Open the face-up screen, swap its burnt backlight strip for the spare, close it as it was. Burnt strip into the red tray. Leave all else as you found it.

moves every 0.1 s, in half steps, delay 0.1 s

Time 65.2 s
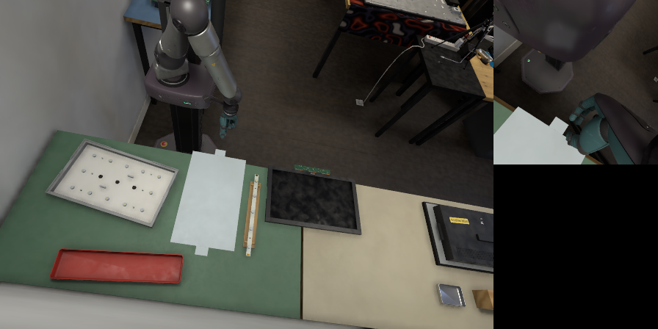C561 R513740413494581442509558581021t515529624i523565626m506565625r490540566l478539560e478603412

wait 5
R498500501
hold
hold
R498500501i501501500
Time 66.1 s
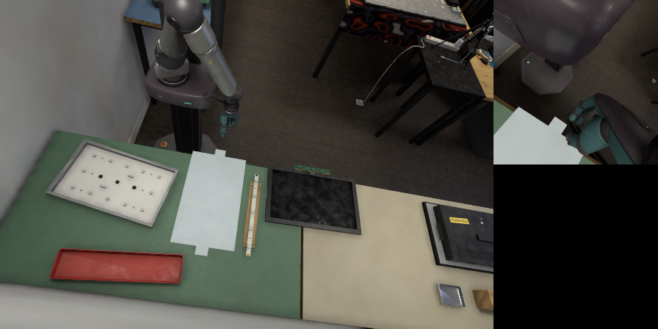C561 R513738413494582443509557581021t515529624i523565626m506565625r490540566l478539560e476603413

Rt500494501i500508501m499495497
Rt499480502i497523502m499482482
Rt499467501i495533500m499480465
Rt500465498i492532497m500485456
Rm500496469
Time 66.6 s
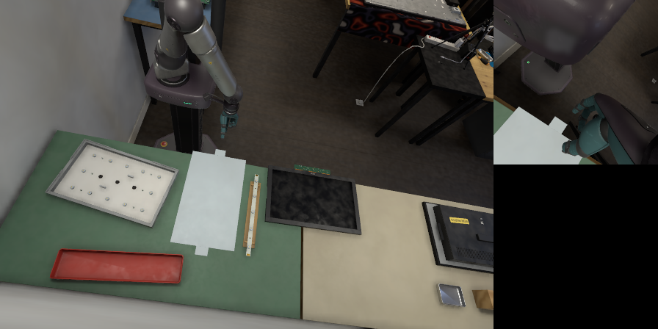C561 R513738413494582443509557581049t514505627i520592628m505545599r490540566l478539560e476603412

Ri496509497m501499487
Rm501500495
Rm501500497
hold
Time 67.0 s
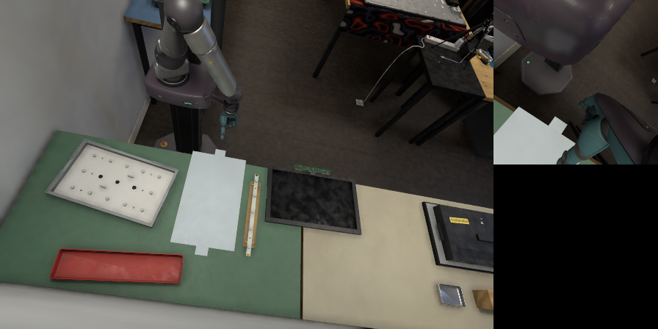C561 R513738413494582443509557581071t515488623i515605624m506543577r490540566l478539560e476603412

R498494501t500512501i500492501
R498474501t500516501i500488502
R498460501i500488501
R496464501t500511500i500487500
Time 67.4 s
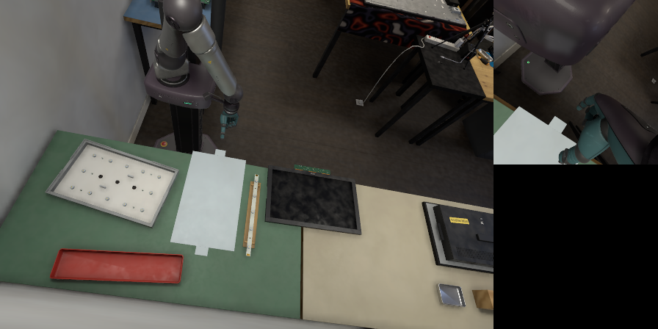C561 R514737413494582443509557581054t515501624i515596625m507544575r490540566l478539560e475602413

Rt500513500i500488500
Rt500514500i500488500
Rt500512500i500488500
Rt500510500i500488500
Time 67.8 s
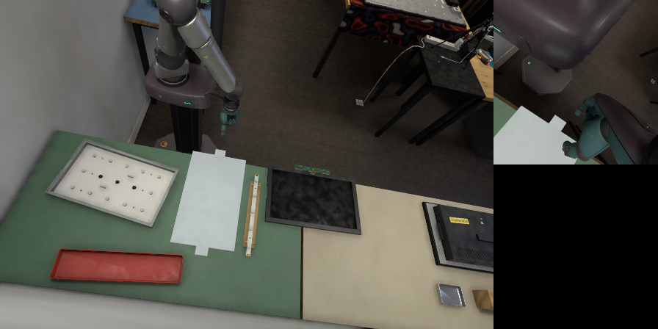C561 R513733413494582443509557581032t515515624i515582625m507544575r490540566l478539560e471600415

R499498503t500508500i500488500
Rt500508500i500489500
Rt500504500i500495500
Rt500503500i500496500
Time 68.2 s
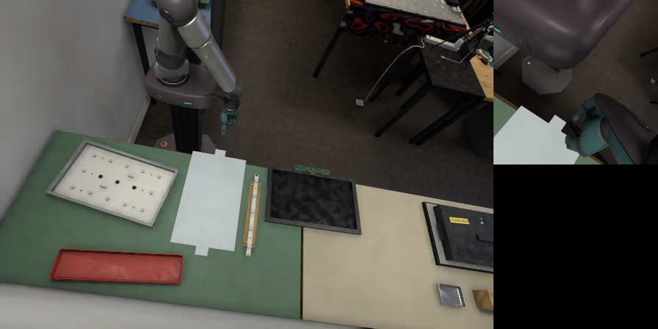C561 R513733413494582443509557581015t515525624i515567626m507544575r490540566l478539560e471600415

R501498502t500501500
Rt501511497i501487497m500500498r500500499l501501499
Rt500502499i500497499m499500500r500500501l501500500
Rt500501500i500501500
Rm500500501r500500501
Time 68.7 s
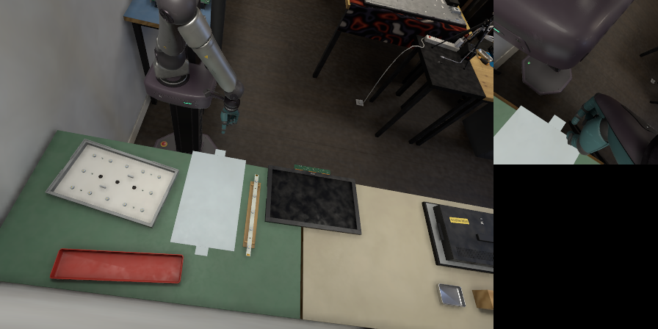C561 R514733413494582443509557581004t516532623i516558624m506544574r490540565l479539559e471600415

Ri499504501
hold
R496500501500504500500
R494504496501512497500
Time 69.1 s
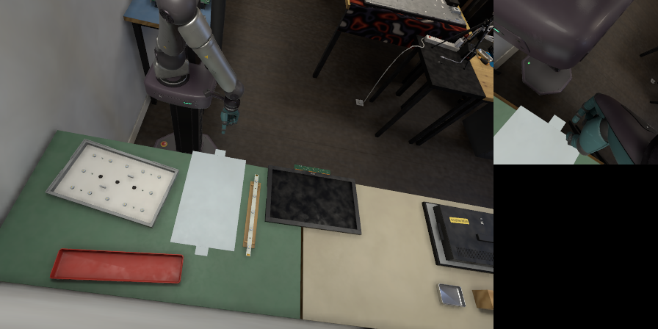C561 R514733413494582443509557581010t515529624i515564625m506544575r490540566l479539560e471600415

R492512488504526492500
R486520477506544487500
R481530464508564480500
R473536452509584476500
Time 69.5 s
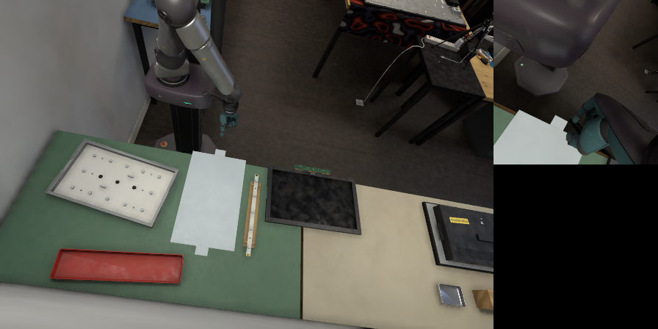C561 R512735411489583446523555580010t515529624i515564625m506544575r490540566l479539560e471601414

R464542436509604471500
R455546423509622465500
R441546406508638461500
R423546393505652458500
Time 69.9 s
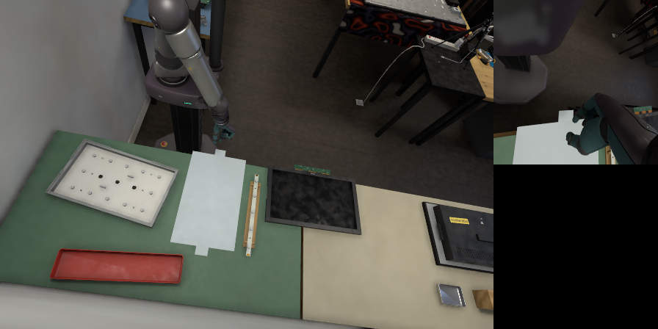C561 R507742402476589460569544558010t515529624i515564625m506544575r490540566l479539560e467603409

R401540382502660455500e438528456
R375536376497666453500e435528459
R350528376490666453500e430530463
R325518382484666453500e427530466
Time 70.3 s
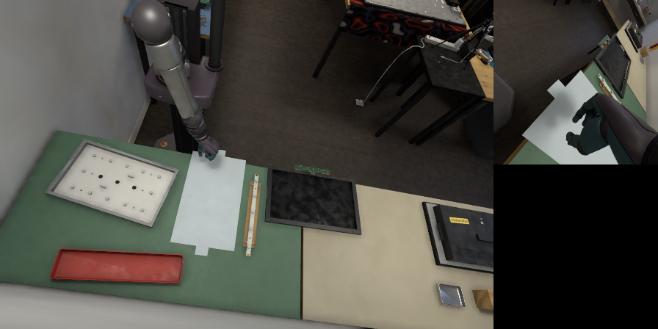C561 R492749385474595484596523485010t515529624i515564625m506544575r490540566l479539560e458607402

R301508394478660455500e425530471
R284498413471652457500e424532475
R275488435466640461500e426532481
R279480459461626467500e429530484
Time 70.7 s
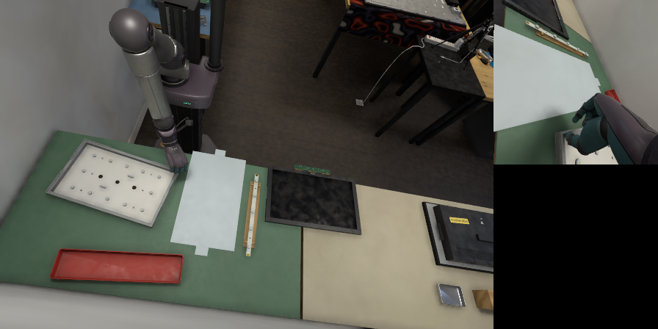C561 R464750368488599491554498416010t515529624i515564625m506544575r490540566l479539560e446611397

R291472482461610473500e435528488
R312470501464594481500e442526492
R339470512468576486500e450522496
R372472516471560491500e461518496
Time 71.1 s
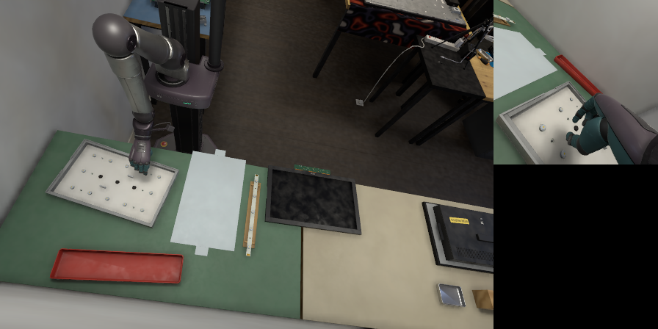C561 R433747364494597477498477403010t515529624i515564625m506544575r490540566l479539560e435615395

R408478516479542494500e472514497
R445486512486526496500e484510497
R473492507
hold
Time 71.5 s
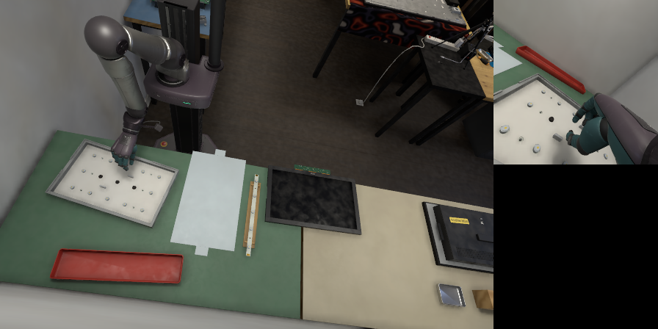C561 R419744366491594468475467409010t515529624i515564625m506544575r490540566l479539560e429618395

hold
R499498503
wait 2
R499520496508500499500
R499544490516500497500
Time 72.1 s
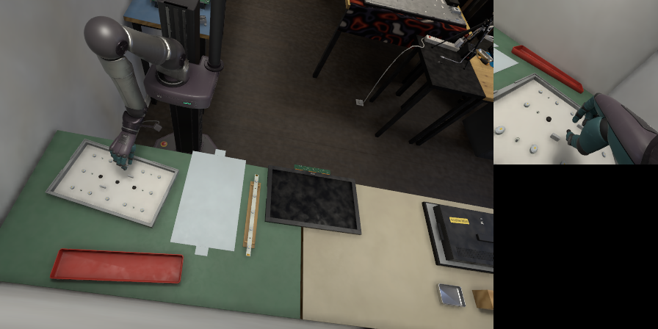C561 R418743366491594467474466410010t515529624i515564625m506544575r490540566l479539560e429618395

R496572482523500494500
R497586478527500493500
R497582484523500494500
R499566490t500505500i501496500
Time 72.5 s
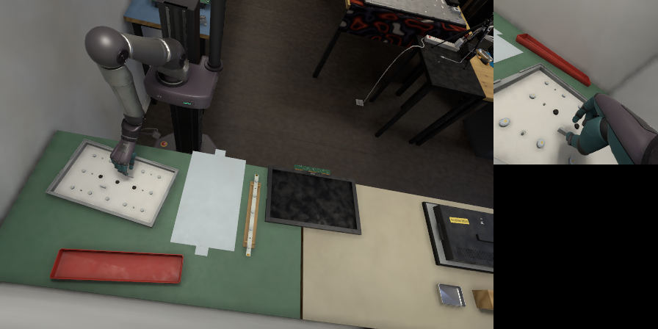C561 R418754364494597478473477406010t515529624i515564625m506544575r490540566l479539560e429622391

R499542498
R501524502500500500500i501495500
R499512504492500503500t500504500i500495500
R501508508486500503500t500503500i500496500
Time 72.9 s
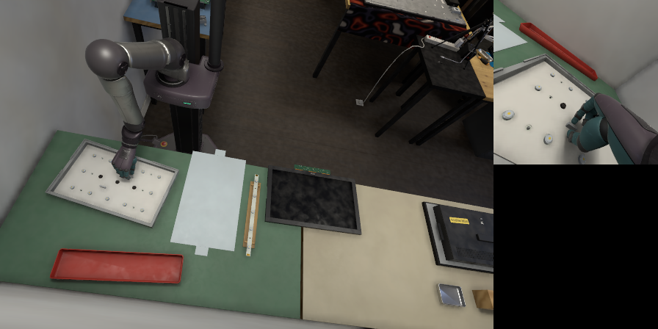C561 R418760363495598482473482405003t515534624i516560625m506544575r490540566l479539560e428628387

R501510508482500504500i499500500
R501512510480500505500t500503501
R502514512479500507500
R504514511479500507500t499500501
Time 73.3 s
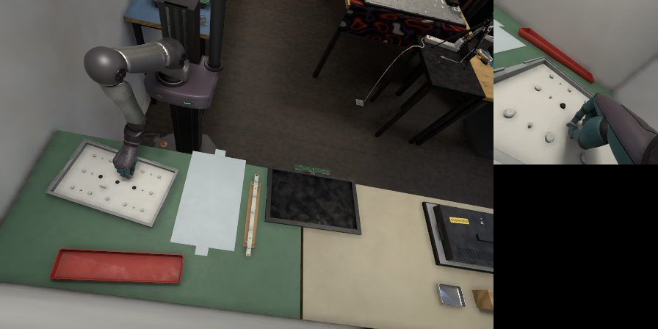C561 R418761364493596474473473407000t516541623i515561626m506544575r490540566l479539560e426633385

R503514509481500506500i500497499
R503514509485500505500t501513494i504476490m500500498r500500498l500501499
Rt505530482i509457476m500500497r500500497l500500497
Rt508540469i513448460l501500497
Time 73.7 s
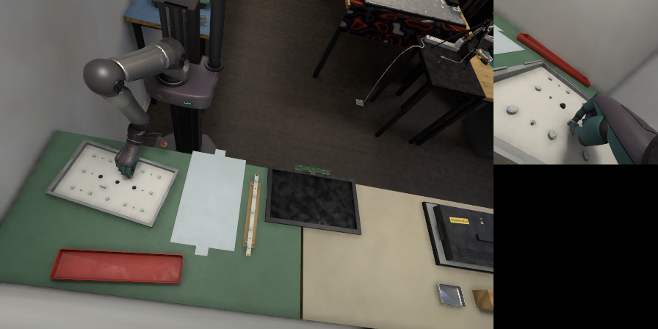C561 R418762364490593465474463411000t515547621i515562626m506544574r490540566l479539559e424640382

Rt507538471m500500497r500500497l501500497
R499506504i513448460m500500497r500500497l501501497
Rt507534474m500500497
Rt507532476m500500497r500500497l500500498
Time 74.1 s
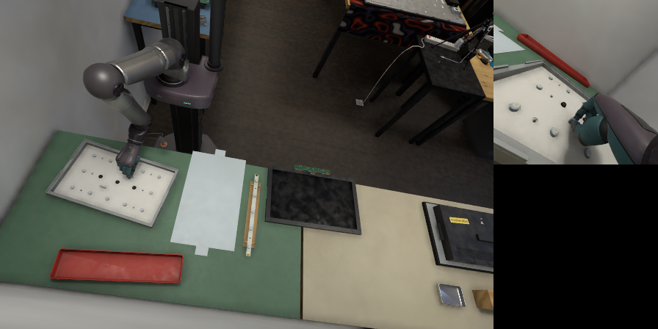C561 R418763365489593464475462411000t515552619i515564625m507544570r490540562l479540555e423643381

R498500501500500500500i514445460m500500497l500500498
R501496502495500504500m500500497r500501497l500500498
R501488504488500508500
R503476508484502514500m500500497r500501498l500501498
R503462508480500515500
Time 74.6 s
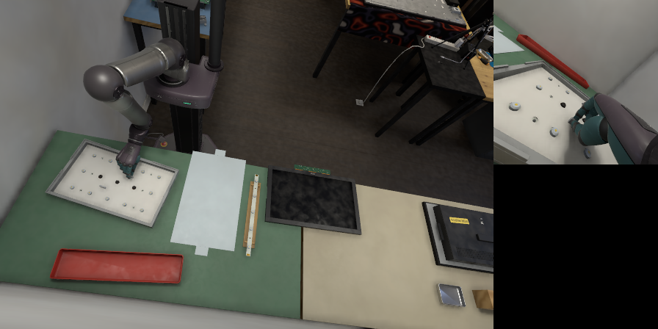C561 R418762365487591461476459412000t516552619i515564625m507544566r490541558l479540553e423644381

R507434508484494514500
R512412504488486508500t507531477m500501498r500501499l500501499
R532416500493474504500
R552442497496462501500
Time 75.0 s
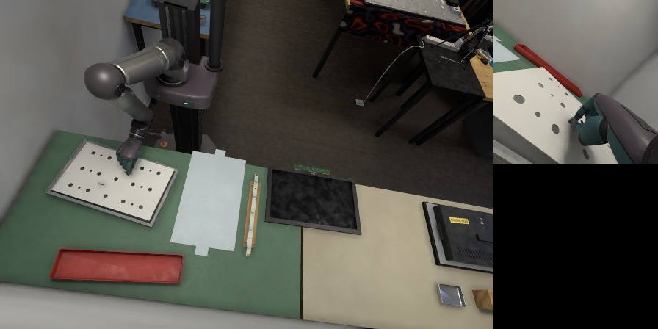C561 R419752365483587453482450415000t516552619i515564625m507545563r490541557l478541551e424642381

R568472496500452500500t506531477r499501499
R576488495500448500500
R580496494500444500500
R581498496500444500500t505530478i514445459r500501500
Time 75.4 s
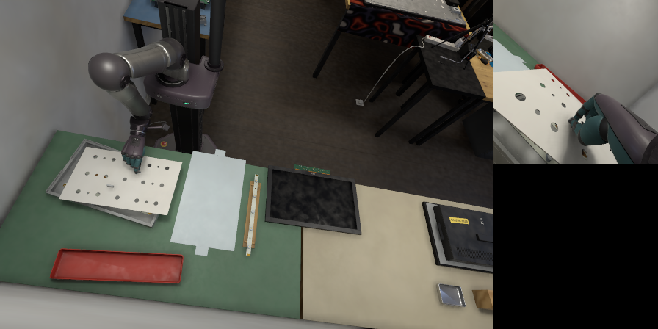C561 R430747364494586450502450413000t517552619i515564625m507545562r490542556l478542551e429635383

R581500496500444500500
R580500494500446500500
R580498494500446500500
R582498491500446500500
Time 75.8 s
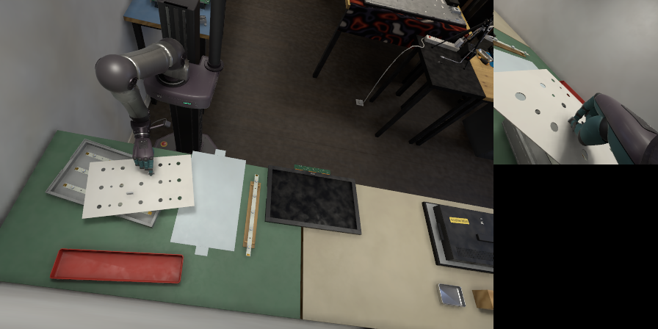C561 R442747363508587451527450418000t517552619i515564625m507545562r490543556l478542551e434634382

R582498493500444500500
R582498491500444500500
R582498491499444498500
R580498492500446500500t505529479e550494498
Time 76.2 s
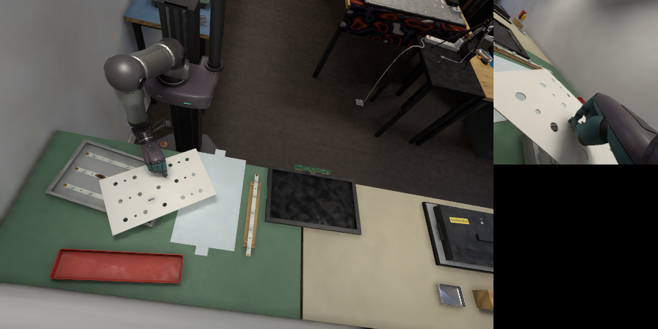C561 R456747361522587455550451429000t517552619i515564625m507545562r490543556l478542551e440633381

R580498492500446500500
R580498494500446500500
R582498491500446500500
R582498491499444498500
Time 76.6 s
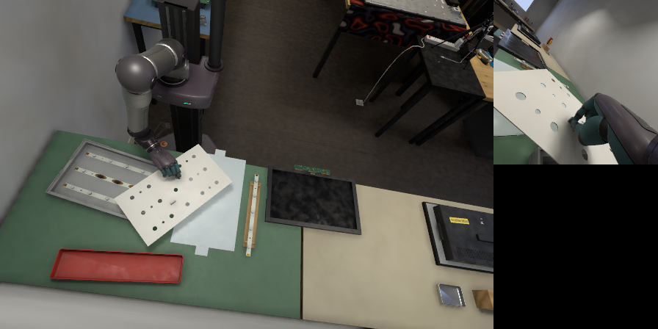C561 R468747360534587463568451445000t517552619i515564625m507545562r490543556l478542551e447631381

R581498489499444498500
R581498489499444498500t504529480i514445458
R582498491500446500500
R582502491500446500500
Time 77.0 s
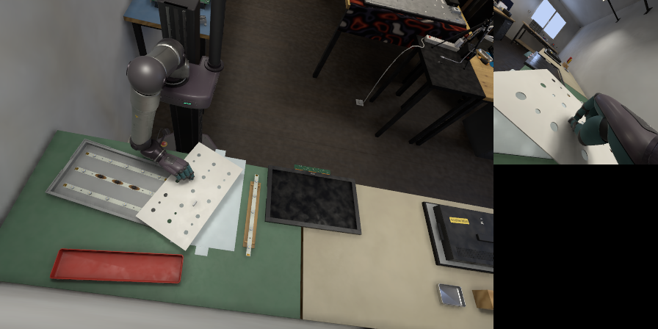C561 R481747359543587475580450467000t517552619i515564625m507545562r490543556l478542551e454631380

R573522492500452500500
R561546492498460501500e540556474
R541572497500474500500e528576465
R521584499
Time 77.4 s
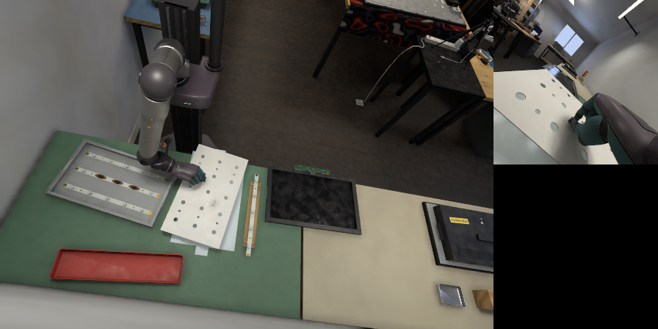C561 R493751358548587486586451488000t517552619i515564625m507545562r490543556l478542551e461634379

R507580502499494498500t503528481
R501566502
R499542503
R499522503498500501500
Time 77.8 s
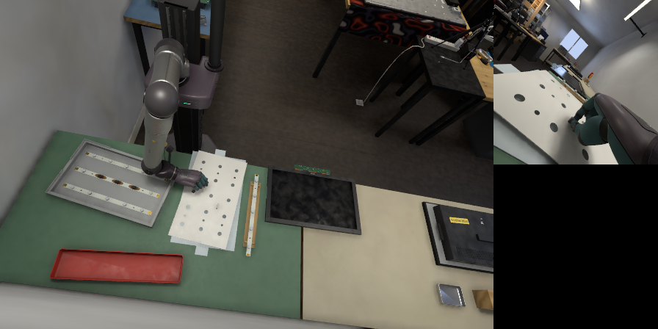C561 R495763357549586489586450492000t516552619i515564625m507545562r490543556l478542551e463646374

hold
Rt503525483i514443456
hold
hold
R501500502502500506500t501513493i506465485
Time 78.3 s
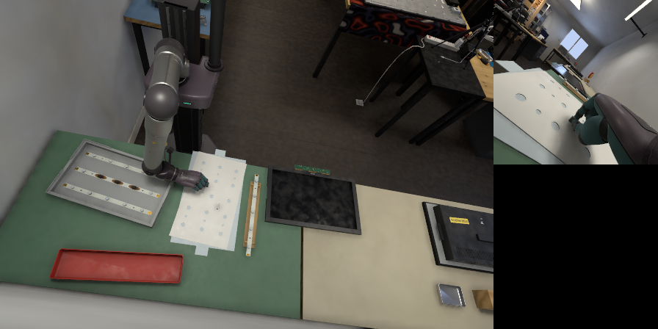C561 R495764358549586488586450492000t516554618i515566625m507545562r490543556l478542551e463648373

R501498502505502513500t500499500i500499500
R504492501508502525500t500498500i500502500
R504486501510504535500t500496500i499505500
R508480499512504540500t499482504i500507500m500499503r500499502l500499501
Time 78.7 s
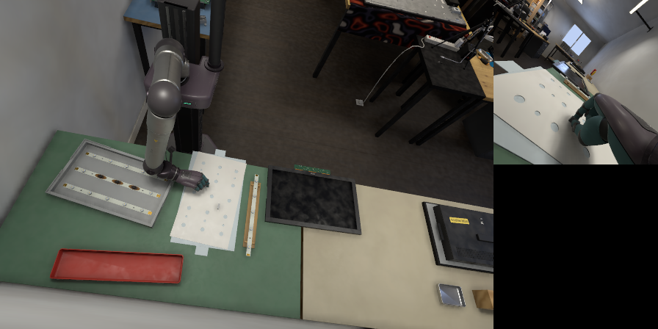C561 R495764357543590490590457490000t516553618i515569625m507545562r490543556l478542551e465646374

R508476499512504542500t499472505i500508500m500498507r500500504l501497503
R507478502510504537500i500504500m500499508r500499504l501498505
R504482501508502529500t499477504i500497500m500499507r500497504
R503478501506502519500t499483502i500494500m499500505r500498504
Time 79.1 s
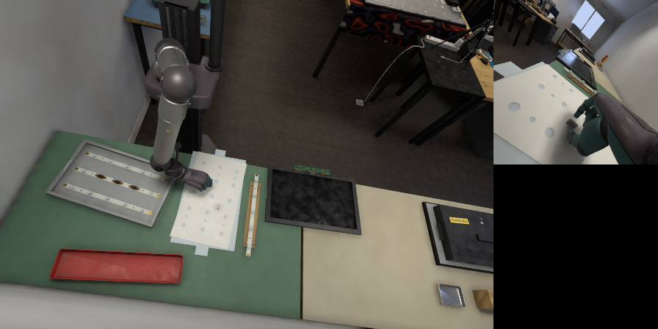C561 R496761357523597495596477487016t515529623i515576625m507543570r490542560l479539554e474636381

R503470501t500487501r500499504l500501503
R501464502t500498500r500501503l500500503
R499466503t500505500m500501501r500500502
Rt500508500r500500502
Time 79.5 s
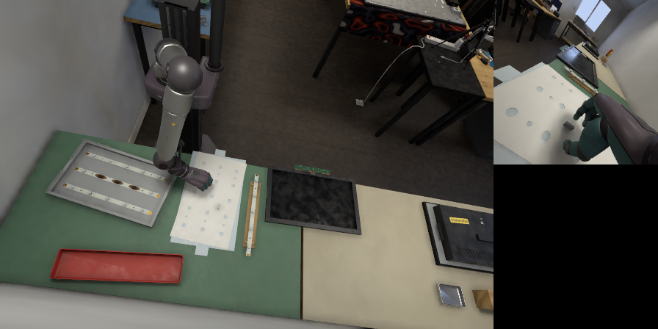C561 R496757357517599497597483486026t515516624i515571625m506543573r490541564l478539558e478630385

Rl501500501
R499494503m500500501
hold
hold
hold
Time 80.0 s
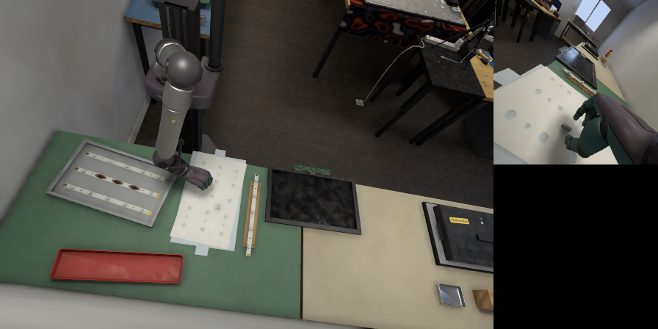C561 R496755357517599498597483486019t515523624i515571625m506543574r490541566l479539559e478628386

Rt500499500i500501500
Rt500492502i499510502
Rt500479502i500523502
Rt500470500i500530499
Rt501473497i501524496
Rt500483497
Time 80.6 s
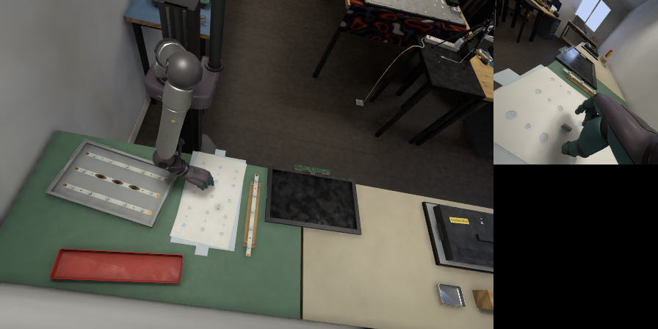C561 R496755357517599498597483486048t515505626i515593627m506543574r490541566l479539559e478628386

hold
hold
hold
hold
R481482506t500504501i500499500
